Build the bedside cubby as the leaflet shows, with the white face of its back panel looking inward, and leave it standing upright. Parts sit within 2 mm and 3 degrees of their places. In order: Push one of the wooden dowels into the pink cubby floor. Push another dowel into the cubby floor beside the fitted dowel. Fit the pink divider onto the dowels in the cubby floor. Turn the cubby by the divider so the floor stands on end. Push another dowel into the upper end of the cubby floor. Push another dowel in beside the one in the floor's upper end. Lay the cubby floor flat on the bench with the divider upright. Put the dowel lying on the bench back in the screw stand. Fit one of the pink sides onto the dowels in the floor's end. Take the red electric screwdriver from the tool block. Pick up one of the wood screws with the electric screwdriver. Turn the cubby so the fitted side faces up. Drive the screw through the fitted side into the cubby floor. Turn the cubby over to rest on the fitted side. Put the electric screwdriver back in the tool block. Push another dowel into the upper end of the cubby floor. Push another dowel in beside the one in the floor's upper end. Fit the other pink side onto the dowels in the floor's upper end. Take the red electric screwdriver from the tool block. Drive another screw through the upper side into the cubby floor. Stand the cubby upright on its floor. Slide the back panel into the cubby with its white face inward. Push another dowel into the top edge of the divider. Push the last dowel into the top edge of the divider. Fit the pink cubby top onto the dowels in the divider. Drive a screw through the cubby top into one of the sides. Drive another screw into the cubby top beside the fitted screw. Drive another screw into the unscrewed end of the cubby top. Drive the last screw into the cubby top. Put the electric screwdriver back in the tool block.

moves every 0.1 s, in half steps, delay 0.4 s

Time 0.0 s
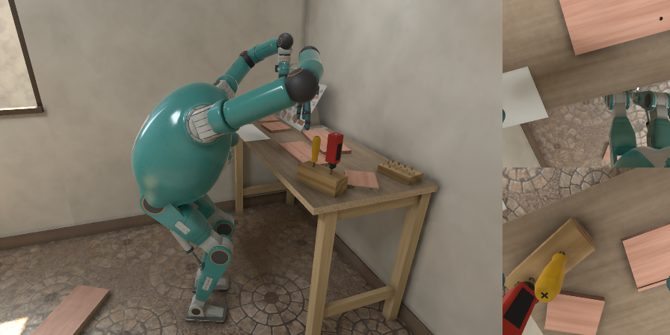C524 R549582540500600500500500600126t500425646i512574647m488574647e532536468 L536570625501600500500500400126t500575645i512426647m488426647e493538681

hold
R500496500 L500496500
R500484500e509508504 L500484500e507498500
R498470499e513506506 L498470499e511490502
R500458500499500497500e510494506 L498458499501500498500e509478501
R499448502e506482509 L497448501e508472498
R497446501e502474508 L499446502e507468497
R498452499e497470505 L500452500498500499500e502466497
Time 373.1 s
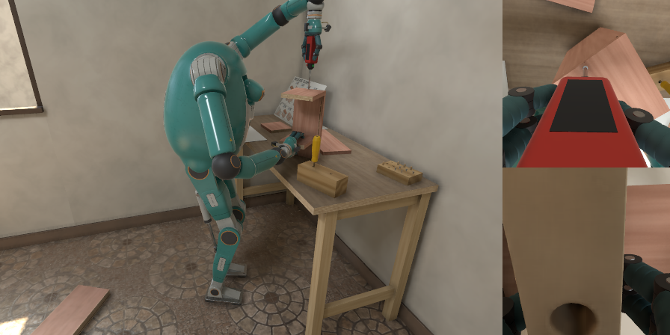C524 R553616584552499585500400500011t500485644i512513646m488513646e477601477 L562527600500600496534496406034t500525644i512473645m488473645e535485669

hold
hold
L502532502
hold
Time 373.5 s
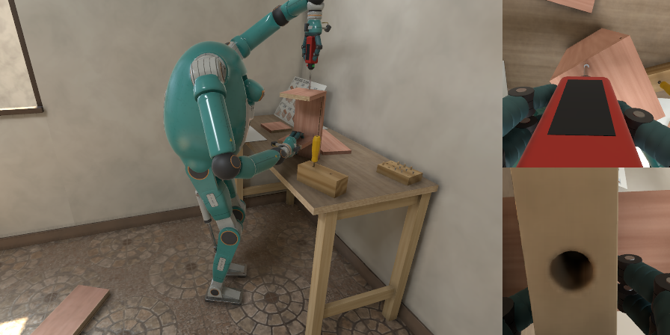C524 R553616585552499585500400499011t500485644i512513646m488512645e477601477 L562527600501600496534496406034t500525643i512473645m488474645e535485670

hold
hold
L502534500
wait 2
L502512502
L502492502
L502474500
L500462500
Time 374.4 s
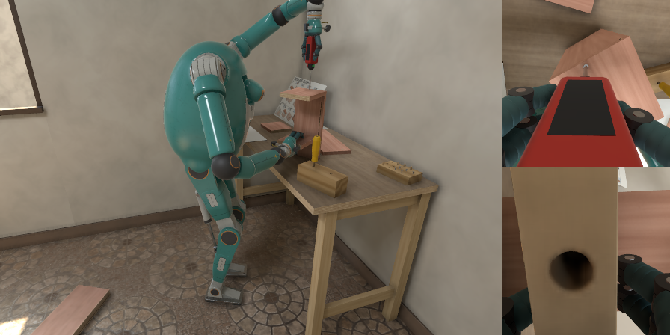C524 R553616585553499585500400499011t500485644i512513646m488512645e477601477 L562527600501600496535496406034t500525643i512473645m488474645e535485670

L498474500
hold
Lt500456473i500539483m500539482
hold
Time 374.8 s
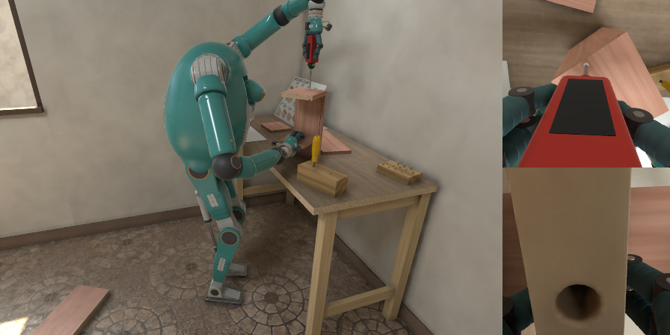C524 R554615584553499585499400499011t500485644i512513646m488513646e478601477 L563523600499600497533497405035t500525643i512473646m488473646e534484668

L500500500
hold
R505496510496500502500 L500488502
R514486527490500507500 L500470504
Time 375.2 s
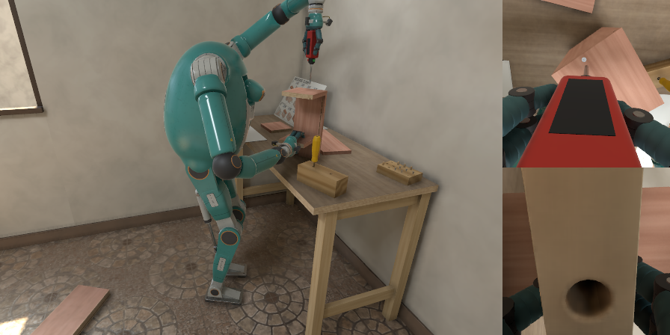C524 R553615584552500585500400500011t500485644i512513646m488513646e478600477 L563521600500600497532497405035t500525644i512473646m488473646e534484668

R519474537485500509500 L498454506
R519468537481500512500 L497448508
R514464525477502516500 L499452508
R509462507473506518500i500463476 L498460506e487480491
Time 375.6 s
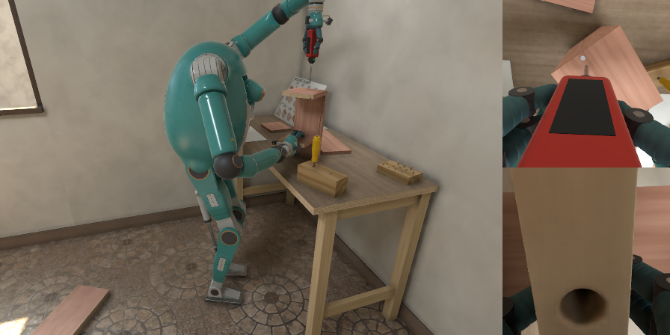C524 R556613588552506585503400505011t500485644i512513646m488513646e481600477 L563517600500600497532497405035t500525644i512473646m488473646e534483667

R506466498475512518500 L498474502e485480493
R508480495481520517500 Le492490497
R510488495485524517500 L500498500
R512492495483526515500
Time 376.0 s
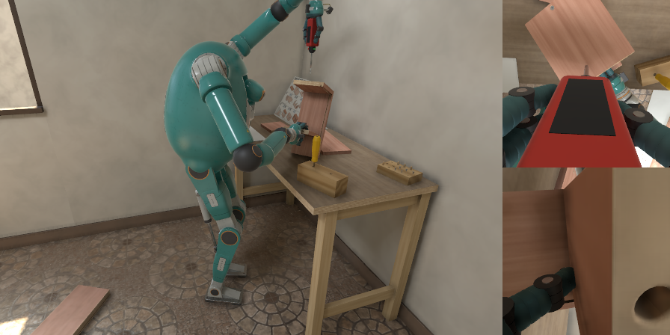C524 R559607592553530579517405525011t500486644i512514646m488514647e498590476 L562507602499600497532497405035t500525644i512473646m488473646e531479665

R512492495483528515500
R514490497485528515500
R514492495485528515500
R514494495487528515500
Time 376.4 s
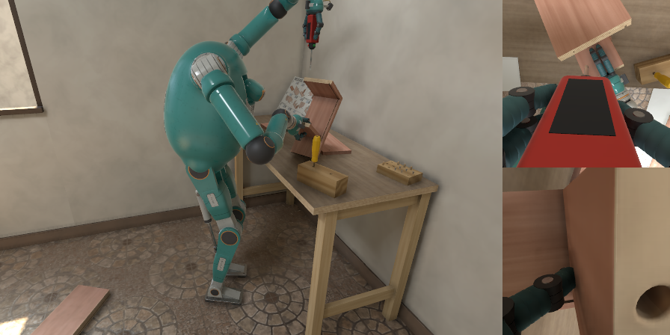C524 R561606590560550562537414535011t500486644i512514646m488513647e506588481 L562507602499600497532497405035t500525644i512473646m488473646e530477665

R514498495491528517500e532500550
R516502495493530517500m500466479e528500548
R517504493495532516500
R517500493495532516500
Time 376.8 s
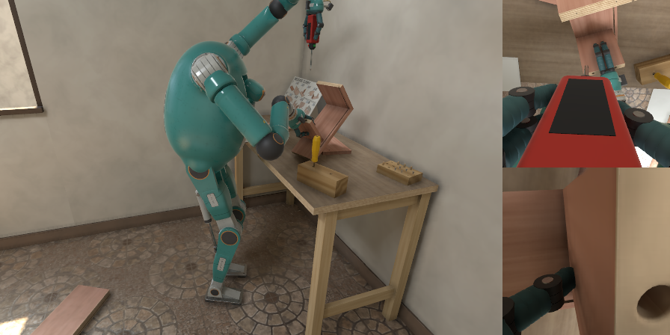C524 R564606589562565544554424536011t500486644i512514646m488514647e514589493 L562506602499600497532497405035t500525644i512473646m488473646e530477665

R515502493495532516500
R516504495497532514500
R516504495497530514500
R517502493495530514500
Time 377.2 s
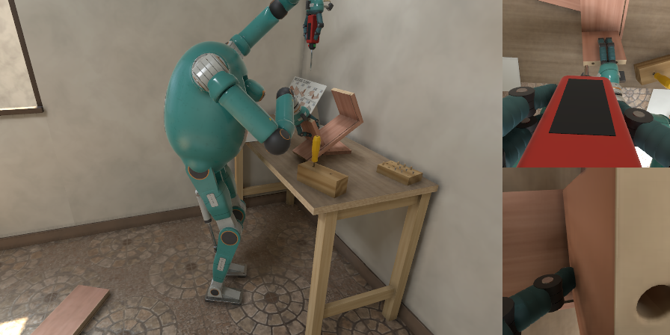C524 R568608587558578525574437525011t500486644i512514647m488514647e521589504 L562506602499600497532497405035t500525644i512473646m488473646e530478665

R517500493495532516500
R518496495499532516500
R517494493501532514500
R517490493503532514500
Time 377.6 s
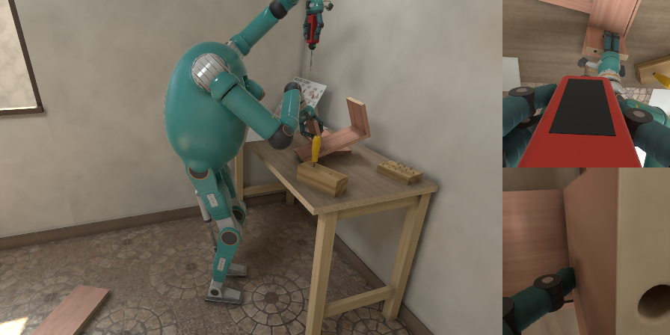C524 R572610585548588508587452509011t500486644i512514647m488514647e524588515 L562507602499600497532497405035t500525644i512473646m488473646e530478665

R517488493505532514500e516480519
R517484491507532513500e524466504
R517482491507532510500e528460496
R519484490505532510500t500540472m500465478e528456494
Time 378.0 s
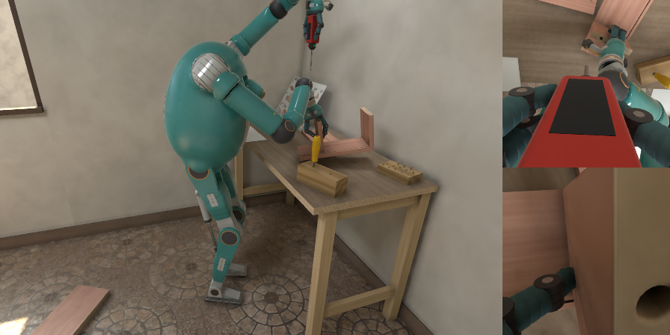C524 R576610584531595498594470483011t500486644i512514647m488514647e527585523 L562507602499600497532497405035t500525644i512473646m488473646e530478665

R517486491505532512500e528456494
R519484490505532512500e528454494
R519482490507532512500e525454492
R519478490509532511500e523454490
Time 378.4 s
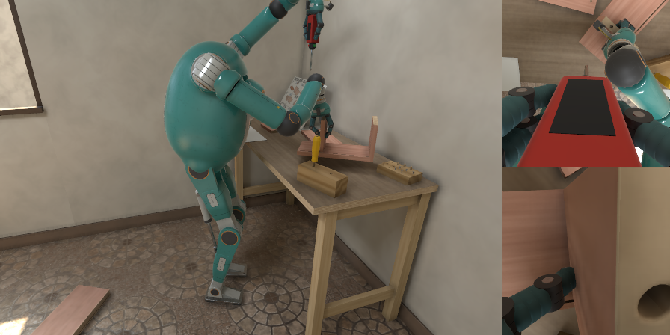C524 R579609582519598497591482462011t500486644i512514647m488514647e532577524 L562507602499600497532497405035t500525644i512473646m488473646e530478665

R517476489509532511500e521454488
R517474489511532511500e519458484
R517468489515532511500e516460479
R517464489517530509500e511470481
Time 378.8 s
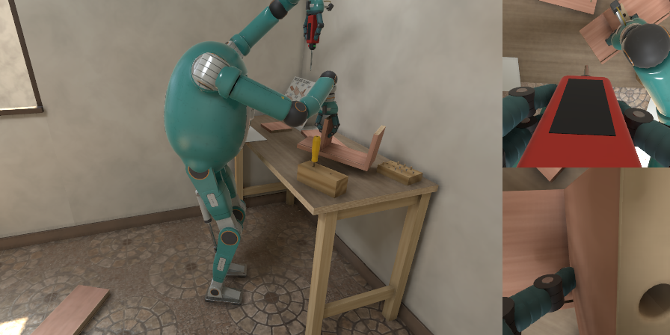C524 R584606580503600501578499438011t500486644i512514647m488514647e537567522 L562507602499600497532497405035t500525644i512473646m488473646e530478665

R517462489517530507500e505482486
R517462489517532507500e503490488
R515464489517532509500e505496490
R515462489517530509500e505496490
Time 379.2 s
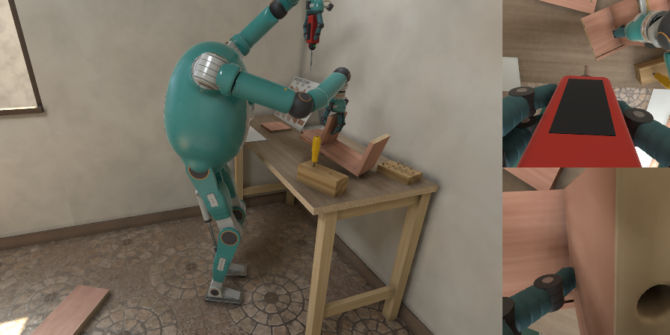C524 R588600577494599515561516422011t500486644i512514647m488514647e540560518 L562507602499600497532497405035t500525644i512473646m488473646e530478665

R517462489517530507500e503496488
R515464489517530507500i500462475m500465477e499496484
R513468489521528506500e497502482
R511472489522526504500e492512479
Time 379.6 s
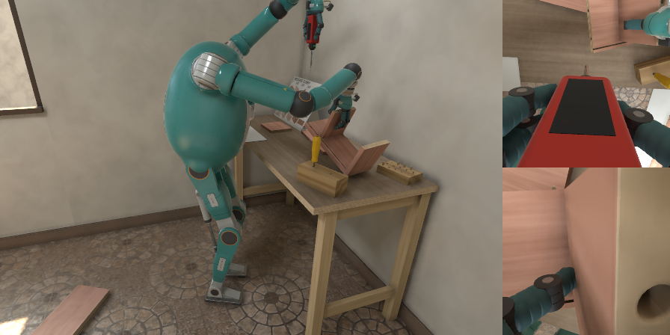C524 R591594576491595529541531414011t500486644i512514647m488514647e540560515 L563507602499600497532497405035t500525644i512473646m488473646e531478665

R511474489524524502500e490520475
R511478489528524502500e486526473
R511480489530524500500e484530473
R509478491528522500500e480532475
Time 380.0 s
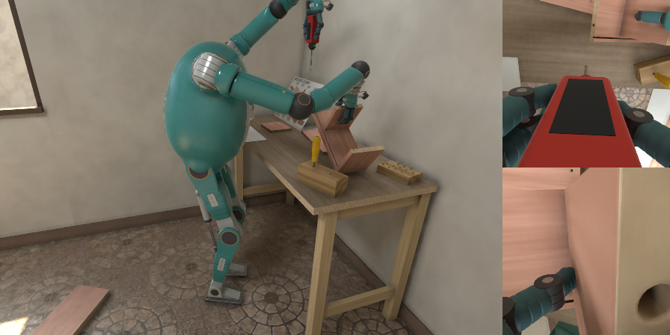C524 R595588574493588547520548414011t500486644i512514647m488514647e538562510 L562507602499600497532497405035t500525644i512473646m488473646e530477665

R507480491528522500500e481534481
R509480491530522500500e477536484
R509484491530520500500e475536488
R506492494528516498500e475536492
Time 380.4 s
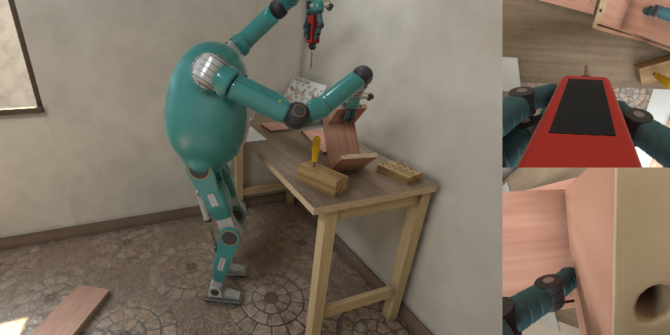C524 R598584572503575566504566425011t500487644i512514647m488514647e534569504 L562507602499600497532497405035t500525644i512473646m488473646e530478665

R502498496528510498500t500539473i500461474m500463476e476536496
R502502496526506498500
R500508498524502496500
R498510500522500496500
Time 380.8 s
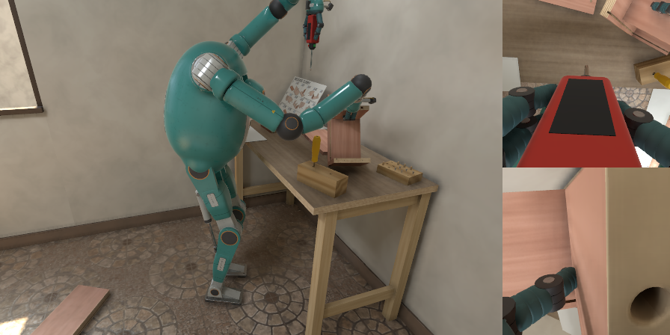C524 R600582571514558581494582443011t500487644i512515647m488515647e528578502 L562507602499600497532497405035t500525644i512473646m488473646e530478665

R498508494522500496500
R497508486520500494500
R494506474520500494500
R491506465522498496500
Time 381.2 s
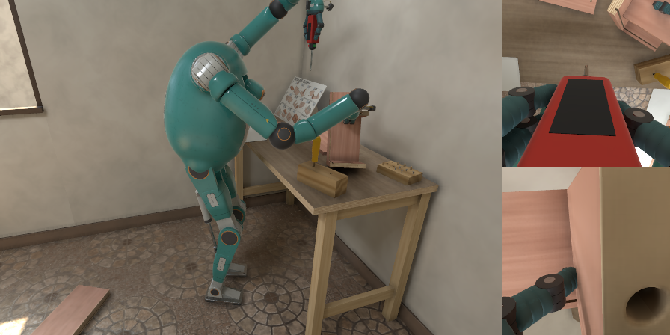C524 R600584571517541589494591459010t500487644i512515647m488515647e523585502 L562507602499600497532497405035t500525644i512473646m488473646e530478665

R489506459522498496500
R489506459522500496500
R491506461522500496500
R491508461522498494500
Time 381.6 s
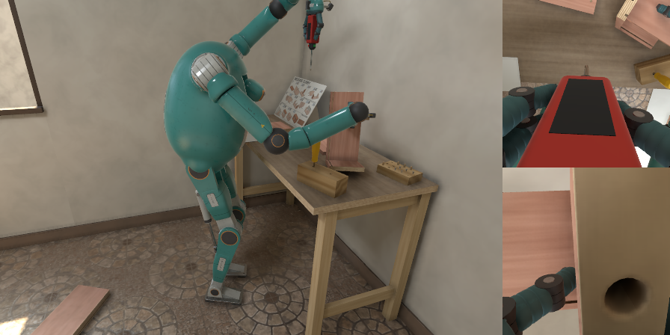C524 R600585566518526595498597474011t500487644i512515646m488514646e518590502 L562507602499600497532497405035t500525644i512473646m488473646e530478665

R493506460520498494500
R493506464520500496500
R494504474514500497500
R497500488
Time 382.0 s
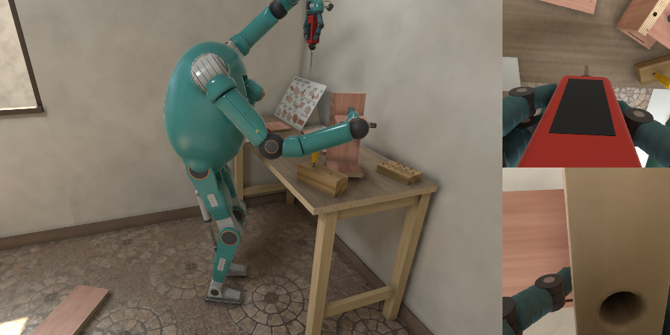C524 R598587557518510598500599489011t500487644i512515646m488514646e514594501 L562507602499600497532497405035t500525644i512473646m488473646e530478665

R498498496502500498500m500465479
hold
hold
hold
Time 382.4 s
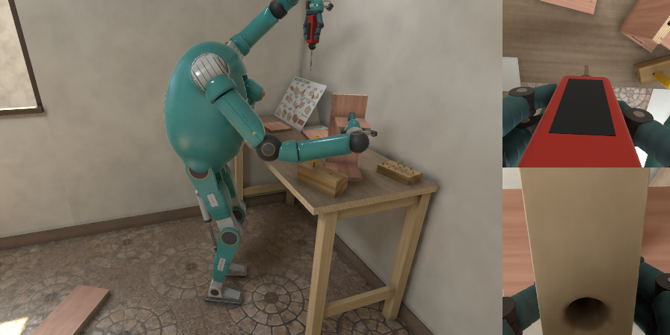C524 R597588551518501598502600499011t500486645i512514646m488513646e513595501 L562507602499600497532497405035t500525644i512473646m488473646e530478665

hold
hold
L498496500
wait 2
R500500500502498504500t500523488i500479490m500481491
R500500502t500501500i500499500m500499500
Rt500499500i500501500m500501500
R498500500t500498500i500503500m500502500
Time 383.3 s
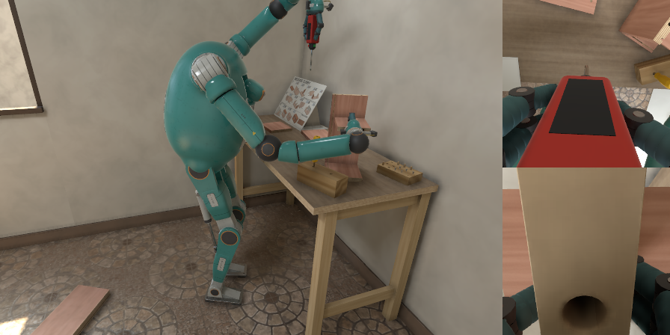C524 R597588551518501598502600499011t500486645i512514646m488513646e513595501 L562507602499600497532497405035t500525644i512473646m488473646e530478665

Rt500497500i500503500m500503500
R500500498t500492500i500508500m500508500
R500500498t500486500i500513500m500514500
Rt500489500
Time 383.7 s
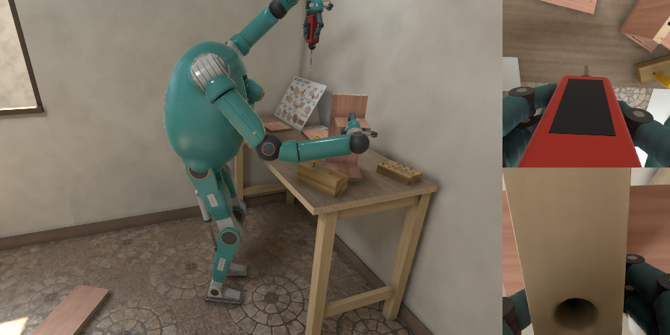C524 R597588551518500598500600500017t500482645i512516646m488516646e513594501 L562507602499600497532497405035t500525644i512473646m488473646e530478665

hold
L498496500
R498498496
R494498470
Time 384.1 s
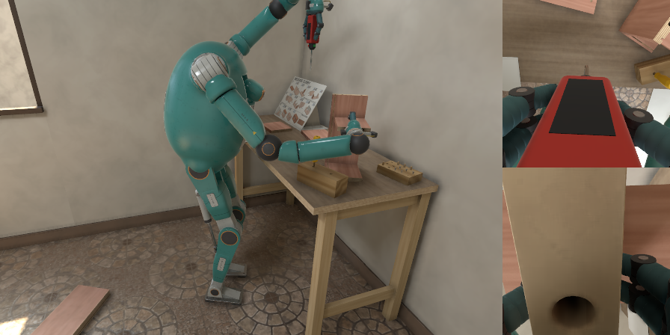C524 R597589551517500598500600500041t500470645i512528646m488528646e513594501 L562507602499600497532497405035t500525644i512473646m488473646e530478665

R490500443
R486500429
R486500427
R488498427
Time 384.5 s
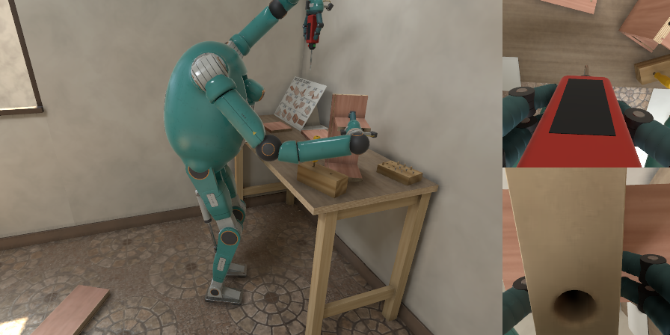C524 R596588548518500598500600500044t500469645i512530646m488530646e512594500 L562507602499600497532497405035t500525644i512473646m488473646e530478665

R489498433
R490498445
R491500459
R496498478
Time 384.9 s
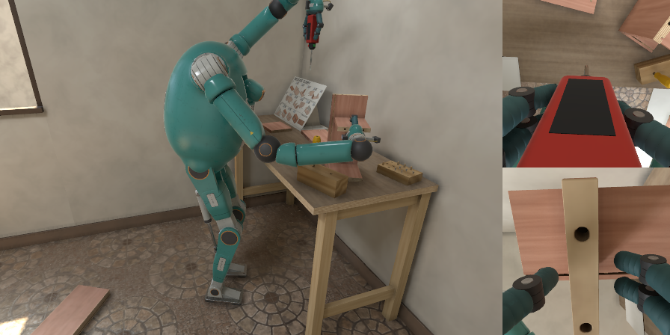C524 R593589533518500598500600500044t500469645i512530646m488530646e511592492 L562507602499600497532497405035t500525644i512473646m488473646e530478665

R500498494
hold
hold
hold
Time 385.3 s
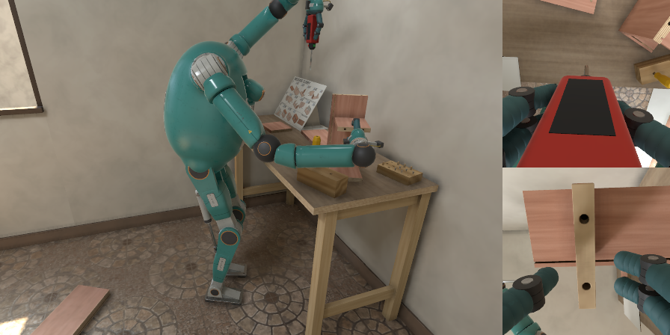C524 R592589523517500598500600500044t500469645i512530646m488530646e511590488 L562506602499600497532497405035t500525644i512473646m488473646e530478665

hold
R500502500
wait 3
B502499495
B506496482
